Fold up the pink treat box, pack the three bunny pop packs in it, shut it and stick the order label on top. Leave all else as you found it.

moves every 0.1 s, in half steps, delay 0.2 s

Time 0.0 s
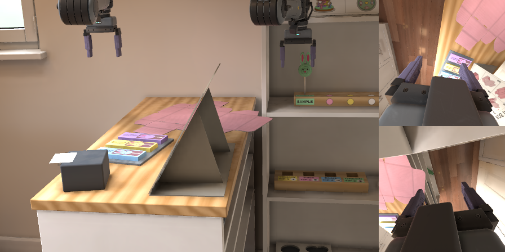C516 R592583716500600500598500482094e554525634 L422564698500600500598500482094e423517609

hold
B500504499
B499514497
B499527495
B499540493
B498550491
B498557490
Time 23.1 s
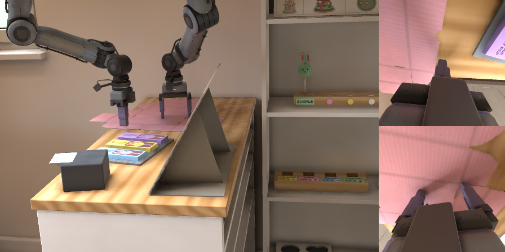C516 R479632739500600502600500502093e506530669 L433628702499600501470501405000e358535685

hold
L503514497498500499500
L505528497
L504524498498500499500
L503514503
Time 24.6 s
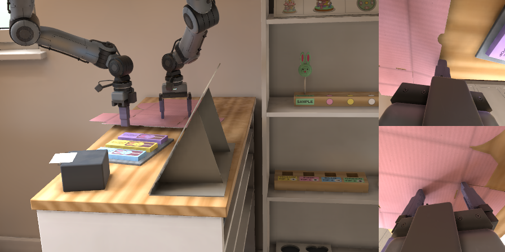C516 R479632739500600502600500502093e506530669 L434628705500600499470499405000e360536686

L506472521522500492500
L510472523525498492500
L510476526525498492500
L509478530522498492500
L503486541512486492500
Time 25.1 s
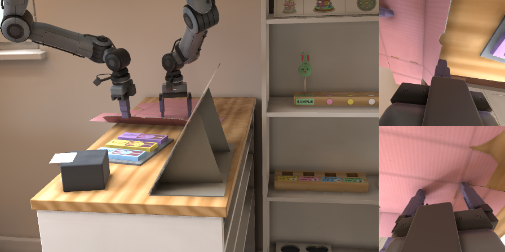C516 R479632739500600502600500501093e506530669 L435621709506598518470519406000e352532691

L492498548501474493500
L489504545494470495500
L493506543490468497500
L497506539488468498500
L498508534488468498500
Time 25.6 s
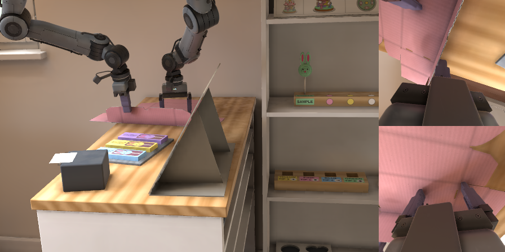C516 R479632739500600502600500501093e506530669 L435620722506598519495519402000e352532690

L500512531487468500500
L500514528486470501500
L501514527486470501500
L501514521486470501500
L496504502489468501500
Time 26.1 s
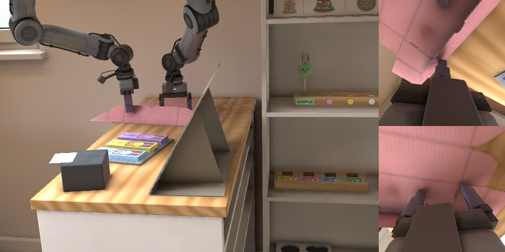C516 R479632739500600502600500501093e506530669 L436623730502600507524506403000e363536686

L489492481493466502500
L485488470496464502500
L484490469496464502500e496508461
L481494466496464502500e493506461
L480496468497464500500
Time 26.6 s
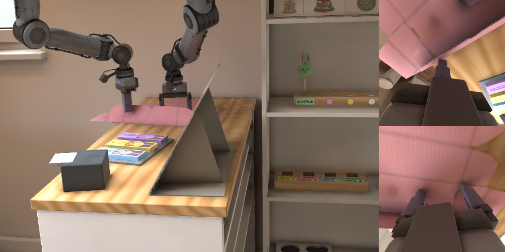C516 R479632739500600502600500501093e506530669 L433621726500600501551501414000e366539677

L476502466498464499500
L475506464500464500500
L472508467502464501500
L469512475504466498500
L462518487509468495500
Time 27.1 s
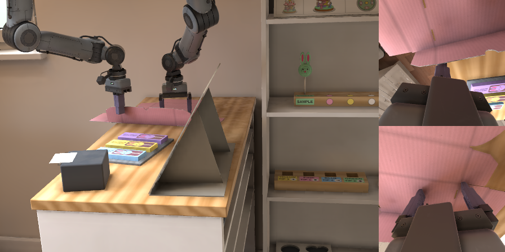C516 R479632739500600502600500501093e506530669 L426622717500600501580500440000e361539666

L457524499513468493500
L454528509518470491500
L456528516518472491500
L469524532513478493500
L488516547509486495500
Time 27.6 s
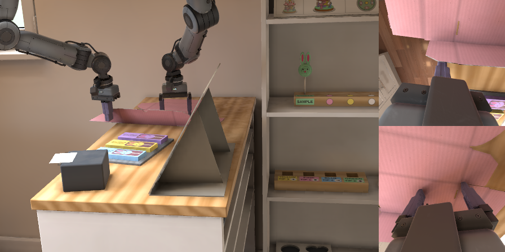C516 R479632739500600502600500501093e506530669 L415628718505599514593501463000e345535664

L506508553504492498500
L518504548496498502500
L530500542490500502500
L538500536489500504500
L546500522488500506500
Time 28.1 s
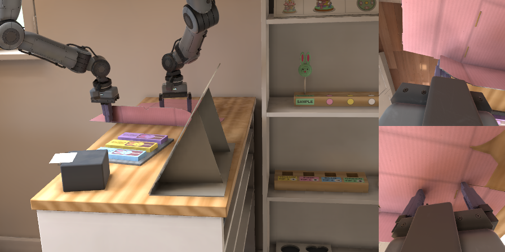C516 R479632739500600502600500501093e506530669 L417630732505599515595500470000e353537670

L551500510486500504500
L552500496485500503500
L549500483486500504500
L538500472490500502500
L523500472493500502500
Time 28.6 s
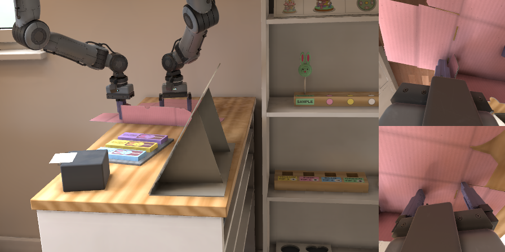C516 R479632739500600502600500501093e506530669 L430630734501600502595500470000e371539676

L498498496
L479494526500500500500
L460492534
L456490526e481498508
L469494513
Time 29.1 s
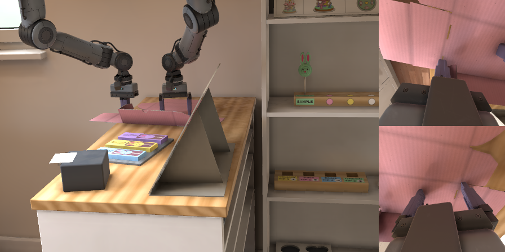C516 R479632739500600502600500502093e506530669 L429629736500600500595500470000e372539677

L485498506
L496500499
hold
hold
hold
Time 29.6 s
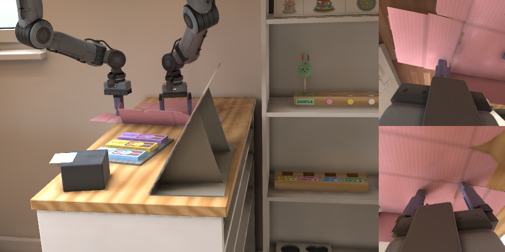C516 R479632739500600502600500502093e506530669 L425627738500600500595500470000e370539678

L497502529
L495504560
L495502583500502500500
L495502586
L494502590
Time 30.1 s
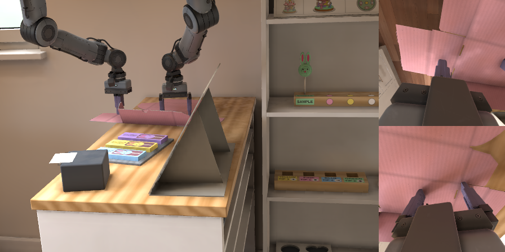C516 R479632739500600502600500502093e506530669 L424628750500600499595500469000e374537687

L493506585
L498518560501502498500
L501528534
L501528511
L504516501502500501500
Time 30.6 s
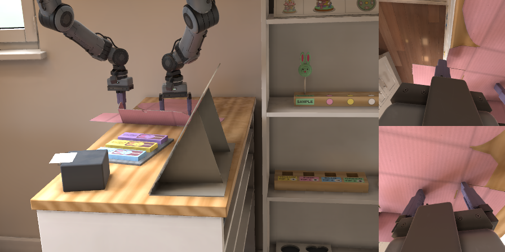C516 R479632739500600502600500502093e506530669 L423632769501600500595499468000e385526707

L505510494
L511504493
L508500493
L508498493
L508492493498500499500
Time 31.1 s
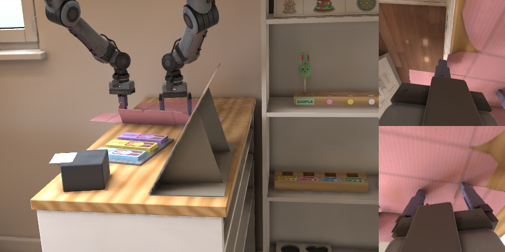C516 R479632739500600502600500502093e506530669 L424634770500600501595501468000e388525708

L509482492
L512476492
L512478492
L515480491496500489500
L517480488494500482500
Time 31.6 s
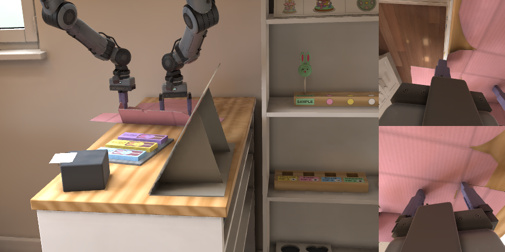C516 R479632739500600502600500502093e506530669 L425629770499600500595501468000e385527705

L519480489492500478500
L520482488492500475500
L523484488493500477500
L527488486494500479500
L537492486496500486500
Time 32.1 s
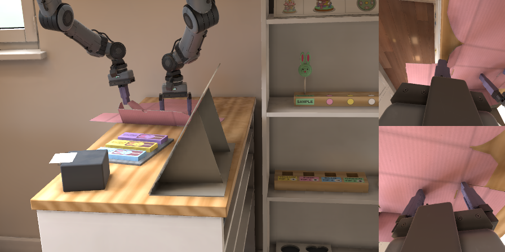C516 R479632739500600502600500502093e506530669 L430623768518598494593481469000e383529703

L548498482498500496500
L552510480502500507500
L542522483504500514500
L535528485506500515500
L524530489505500517500
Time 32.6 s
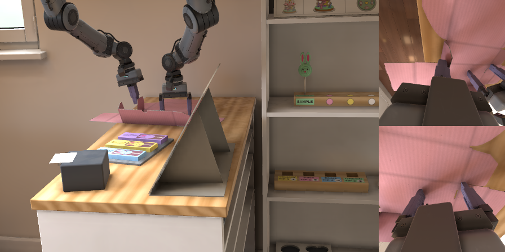C516 R479632739500600502600500502093e506530669 L442624764519598494593480469000e389528702

L516532493505500517500
L508524496506498518500
L496484499506500515500
L486442501504500511500
L477430502502500507500
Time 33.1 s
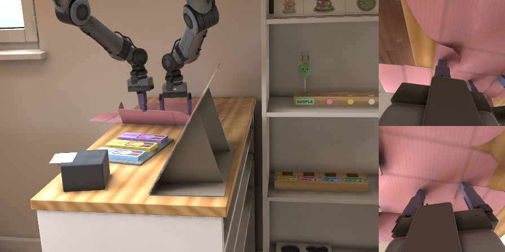C516 R479632739500600502600500502093e506530669 L446628763504600499595496468000e396526704

L480436502
L483460502500500503500
L492482501
hold
L498498499
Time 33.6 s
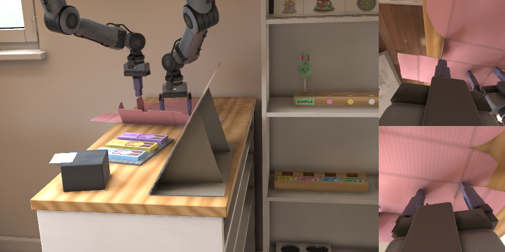C516 R479632739500600502600500502093e506530669 L441614764500600500595500468000e389531698

hold
hold
R504516488499498502460 L499502494500504500540
R499496494502498501460 L501498483500524500540
R497472497503498503460 L502494468498546499540e484504497
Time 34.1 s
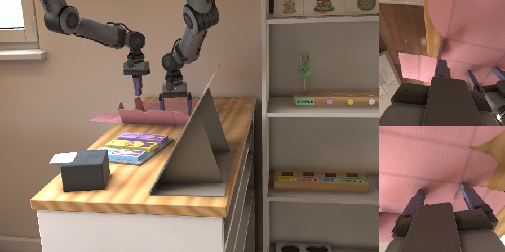C516 R479632739500600502600500502093e506530669 L441614764500600500594500467000e389531698

R501438493506504502500 L505492463498556499540
R508418481507512501500e532520438 L504492467500558500540
R515414456506518499460 L503494464499558502540
R522420435507520498460 L502494466499556502537
R524448406510520498460 L502496468500556500500
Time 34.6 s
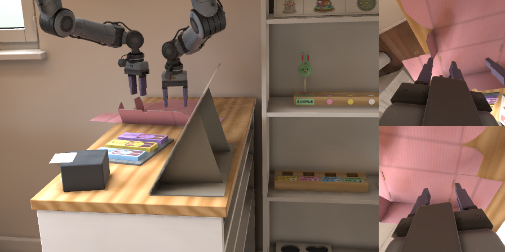C516 R480615734499600507600501494053e512535655 L442612755500600500567500426058e384532696

R526480379510520498460 L502502466498558499500
R524498365508520499460 L501508467498558499500
R520504370508518499466 L498510470500556500500
R517522390508514499500 L497512472500556500500
R516542413508512499500e598446474 L499514473500556500500
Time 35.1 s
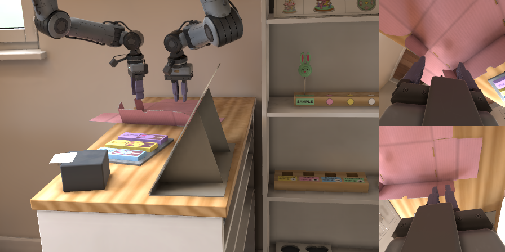C516 R486609703503599516597501475013e526534621 L442612746500600500518500402080e380533697

R513560449507508498500 L499520473500556500500
R511564480506502499500 L499532473498552499500
R504540495503500500500 L497554482497534500500
R501512498 L499572492500516500500
L503566497
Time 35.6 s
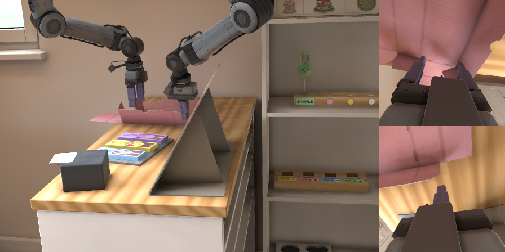C516 R489622690505598521595501470000e540526619 L441621739500600499471499404080e377531700

L500548500
L500528503
L497516500
R500502500 L495514496
L492518491
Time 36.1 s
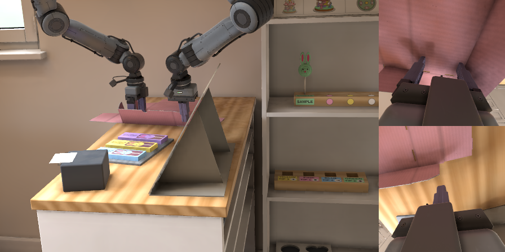C516 R489622690505598521595501470000e540526619 L442632739500600500468500405080e380530702

L490520490
hold
hold
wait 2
R499498494
R498500493
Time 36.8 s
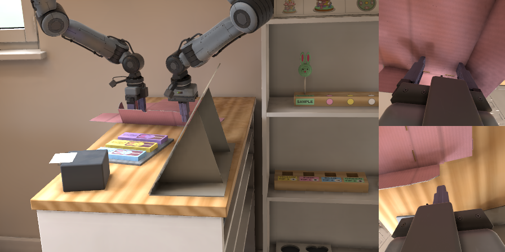C516 R489622690505598521595501470000e540526620 L442632739501600500468500405080e380530701

hold
R500500497
hold
R501504498
R502528510498502499500
R505548522
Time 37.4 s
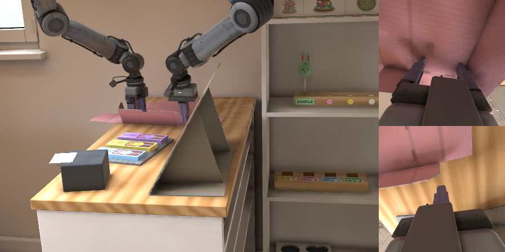C516 R489623690506598521595501470000e540526619 L442632739501600500468500405080e380530701

R510538539498502499500
R517518549
R515504558496500502500
R510500554493500502500e474514538
R501500552490500502500e468514546
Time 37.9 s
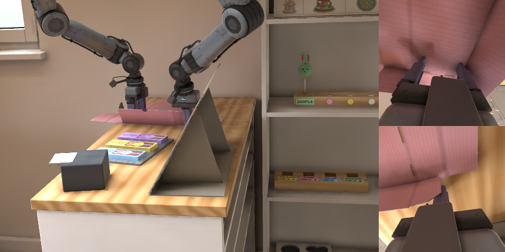C516 R493630702506598519595500469000e533531627 L442632739501600500468500405080e380530701

R489500548489500504500
R476500542488500506500
R467500538486500504500
R456500529485500503500
R449500515486500504500
